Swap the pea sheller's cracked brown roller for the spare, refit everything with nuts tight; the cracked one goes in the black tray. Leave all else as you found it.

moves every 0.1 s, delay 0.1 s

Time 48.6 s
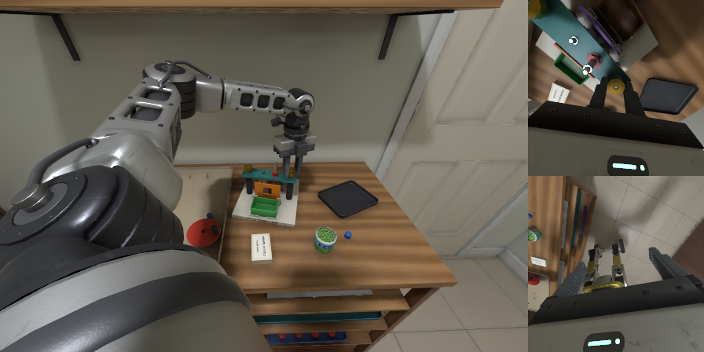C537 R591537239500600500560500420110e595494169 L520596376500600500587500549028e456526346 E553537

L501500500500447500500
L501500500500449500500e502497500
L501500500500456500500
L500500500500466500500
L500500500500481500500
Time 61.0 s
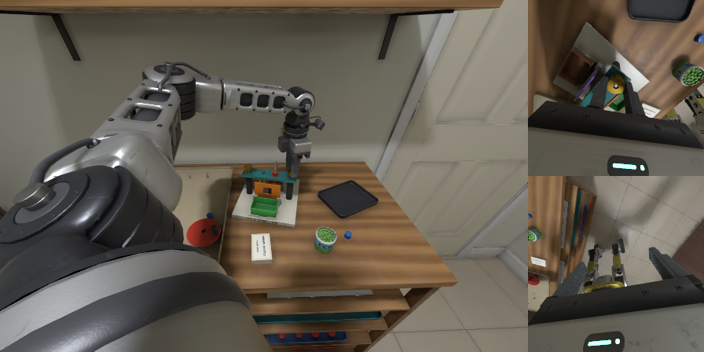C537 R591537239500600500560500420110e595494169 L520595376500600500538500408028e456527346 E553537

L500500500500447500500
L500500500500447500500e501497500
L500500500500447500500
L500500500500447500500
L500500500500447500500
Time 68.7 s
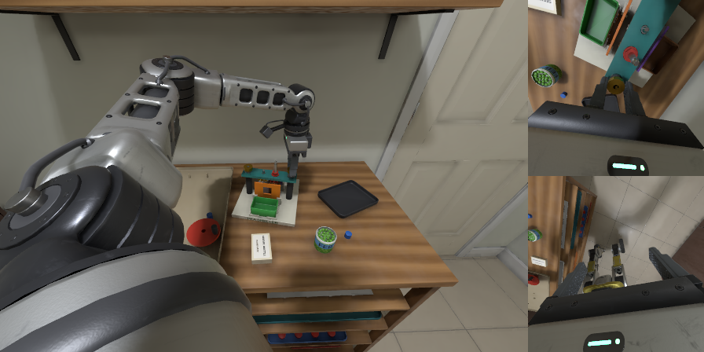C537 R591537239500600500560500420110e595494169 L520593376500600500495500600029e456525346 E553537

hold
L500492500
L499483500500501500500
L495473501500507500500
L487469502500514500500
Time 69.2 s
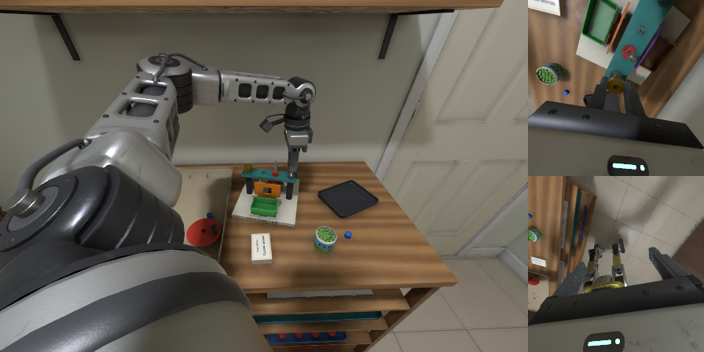C537 R591537239500600500560500420110e595494169 L520588376500600500497500600029e455524346 E553537

L473473506500522500500
L460482509500529501500
L454494510500532501500
L452503510500533500500
L452510510500534500500
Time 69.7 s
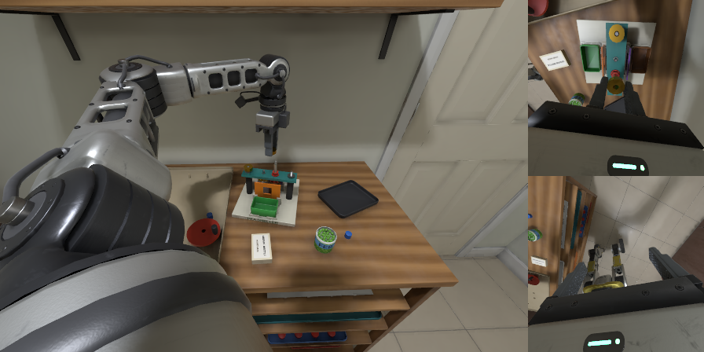C537 R591537239500600500560500420110e595494169 L502578380500600500544500590029e442526343 E553537

L453513510500534500500
L455517509500533501500
L456520509500533501500
L457523510500533500500
L458525509500534500500
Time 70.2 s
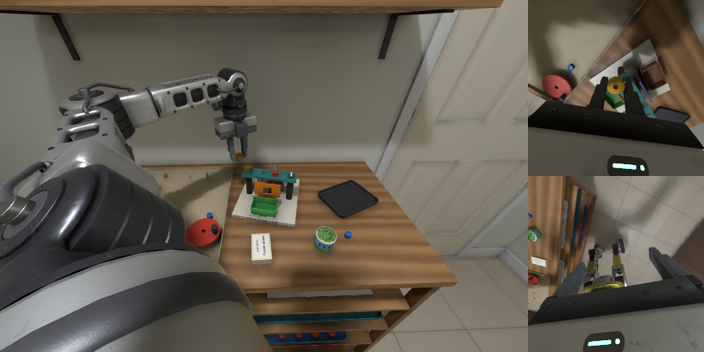C537 R591537239500600500560500420110e595494169 L476587385500600500588500547029e426535335 E553537

L459527509500534500500e485515486
L461529508500533500500
L465533508501533500500
L468536507501532501500
L476537505500526500500
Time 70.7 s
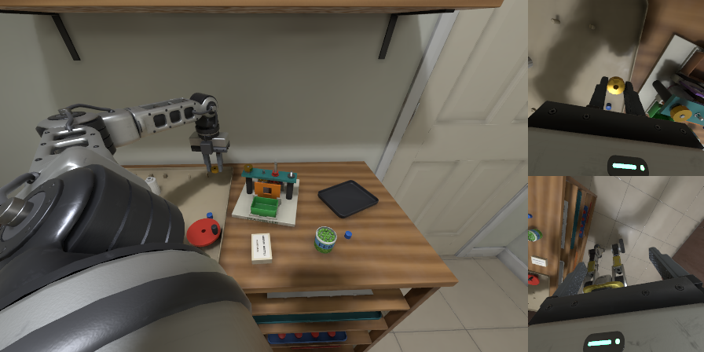C537 R591537239500600500560500420110e595494169 L455604390500600500599500487029e419542329 E553537

L484536503500519500500
L493532502501510500500e505492506
L498526501e507490507
L500517500
L501510500500500500500
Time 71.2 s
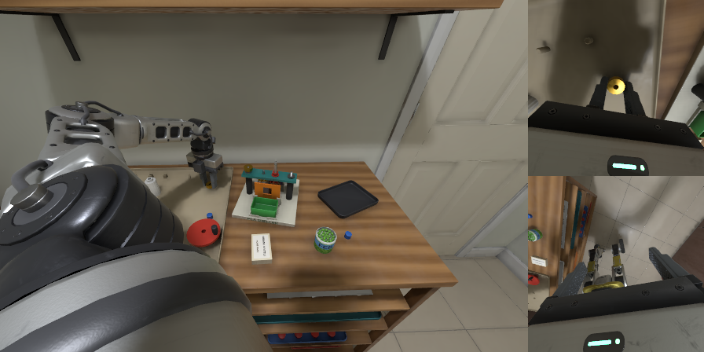C537 R591537240500600500560500420110e595494169 L449621391500600500593500464029e420540330 E553537

L500505500
hold
hold
L500501500500500500510
L500501500500500500509
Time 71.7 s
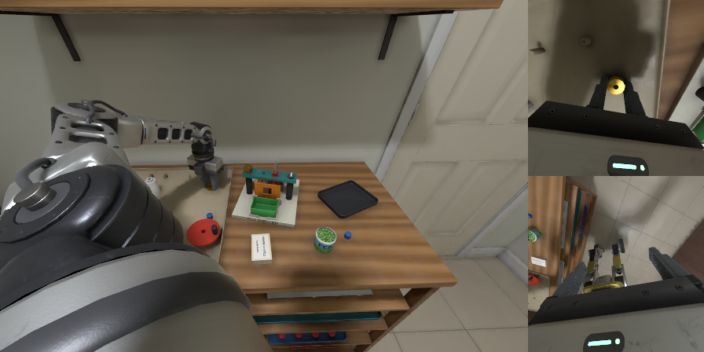C537 R591536240500600500560500420110e595493169 L449622392500600500593500464031e421538332 E553537

hold
hold
L500498500
L500492500
L501485500500502500500
L502479499500509500500
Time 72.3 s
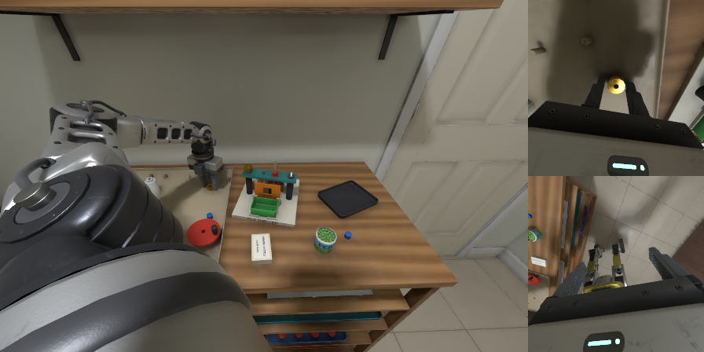C537 R591537239500600500560500420110e595494169 L449623391500600500593500464038e421539331 E553537

L503477499500519500500
L506475499500531500500
L510474498499541500500
L513474497499546500500
L516476496500547500500
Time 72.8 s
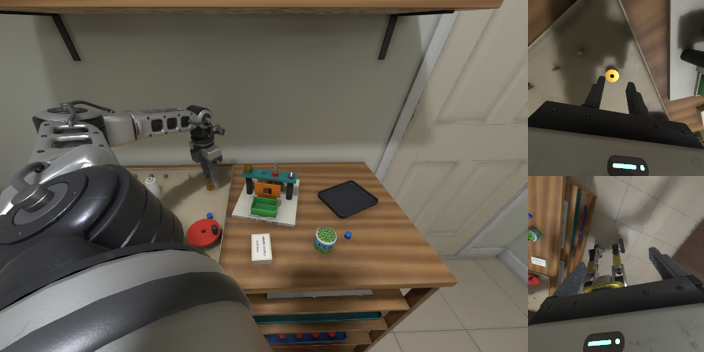C537 R591536240500600500560500420110e595493169 L452607391500600500568500427038e418538329 E553537

L518478496500547500500
L520479495500546500500
L522480495500546500500
L523481495500546500500
L523483495500547500500
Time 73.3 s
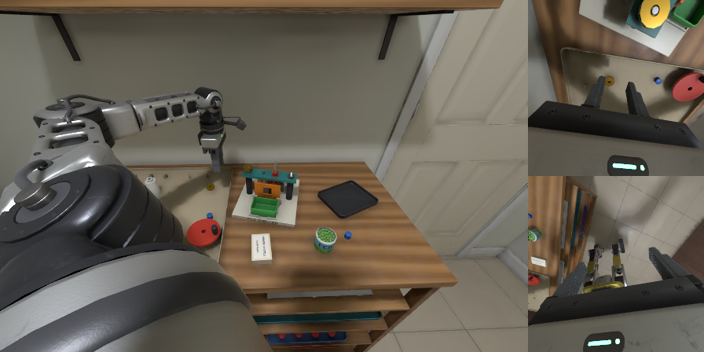C537 R591537239500600500560500420110e595494169 L462596388500600500488500401038e420538330 E553537

L524485494500547500500
L525486494500546500500
L525487494500546500500
L523490495500546500500
L521492495499547500500
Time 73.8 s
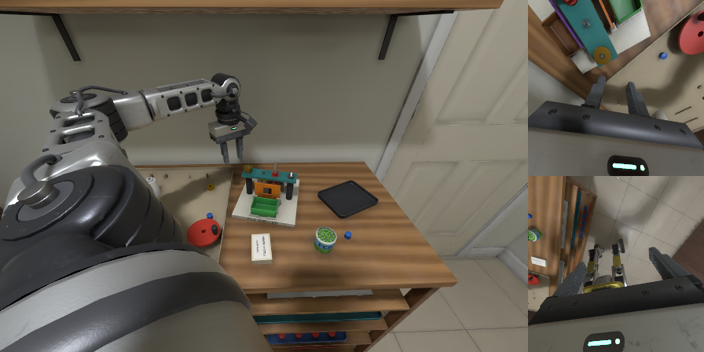C537 R591536240500600500560500420110e595493169 L475587386500600500416500446038e424534334 E553537

L519495496499547500500
L516497497500544500500
L512500497500536500500
L508504498500525500500
L504510499500513500500
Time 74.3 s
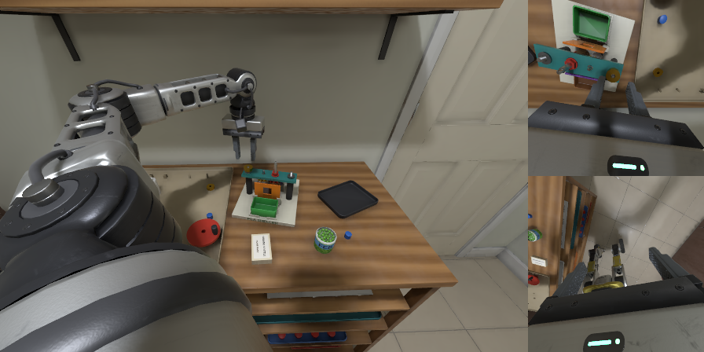C537 R591537239500600500560500420110e595494169 L485586383500600500403500525038e429534337 E553537

L501514500
L500512500
L500508500
hold
hold
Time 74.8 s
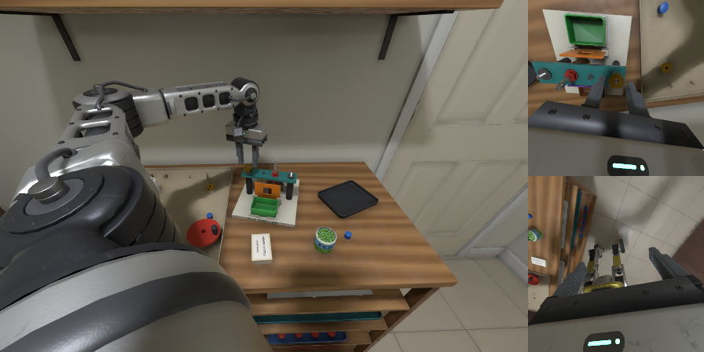C537 R591537239500600500560500420110e595494169 L486591383500600500407500536038e430535337 E553537

hold
L499506501
L499511501
L499511501
L501508501
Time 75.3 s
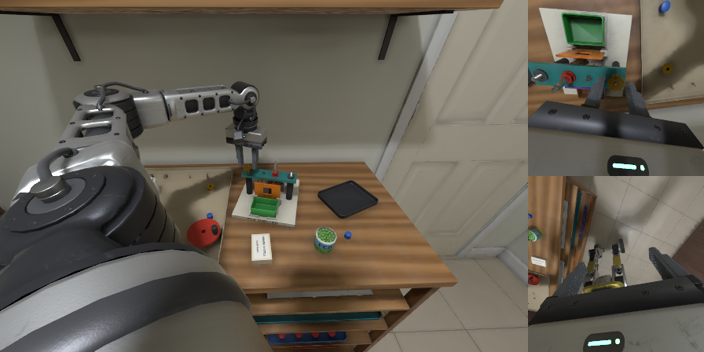C537 R591536240500600500560500420110e595493169 L486592384500600500407500536038e430534338 E553537

hold
L500502500
L500501500500500500462
hold
hold
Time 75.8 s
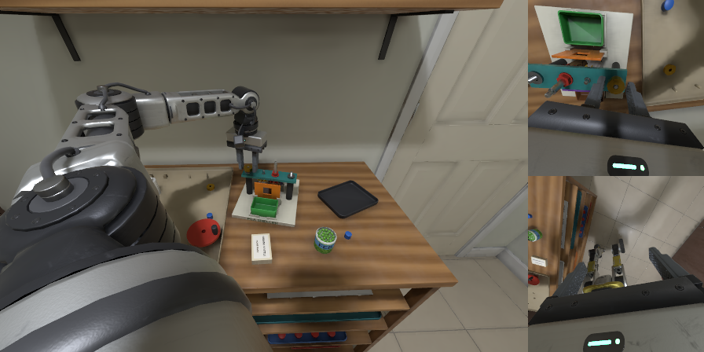C537 R591536240500600500560500420110e595493169 L486595384500600500407500536030e430534338 E553537

hold
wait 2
L500500500500487500500
L500500500500472500500
L500500500500459500500
L500500500500450500500
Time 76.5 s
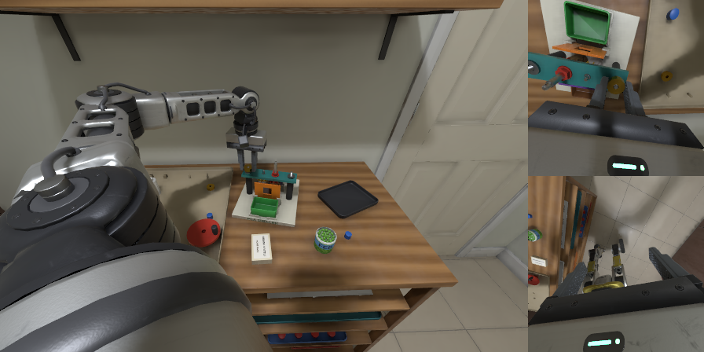C537 R591536240500600500560500420110e595493169 L486595384500600500401500516028e430534338 E553537

L500500500500446500500
L500500500500446500500
L500500500500446500500
L500500500500446500500
L500500500500446500500
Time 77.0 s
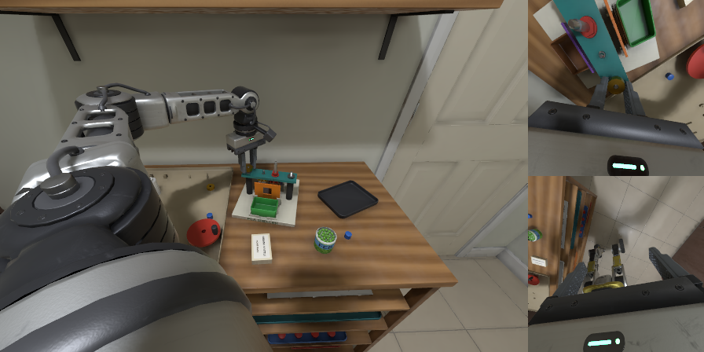C537 R591536240500600500560500420110e595493169 L486595384500600500431500427028e430534338 E553537

L500500500500445500500
L500500500500445500500
L500500500500446500500
L500500500500446500500
L500500500500446500500
